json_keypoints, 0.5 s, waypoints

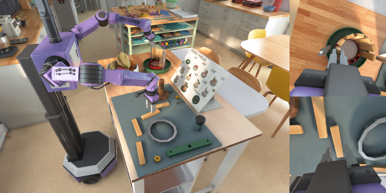R 560 -297 968, 0 0 -100, 35 -94 0, 41. L 717 367 1092, 36 11 -93, 29 -96 0, 11. Base. Camera 401 -1021 1674, 13 76 -64, 98 -18 -1
{"right": {"points": [560.4, -297.2, 1087.7, 549.5, -268.7, 967.7, 570.6, -325.9, 967.7]}, "left": {"points": [674.2, 353.8, 1202.9, 721.4, 352.2, 1091.5, 712.3, 381.8, 1091.5]}, "base": [0.0, 0.0, 0.000]}

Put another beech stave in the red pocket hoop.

{"right": {"points": [559.4, -297.3, 1087.4, 548.6, -268.7, 967.4, 569.7, -325.9, 967.4]}, "left": {"points": [673.5, 353.6, 1196.9, 719.4, 357.4, 1085.6, 713.5, 376.5, 1085.7]}}
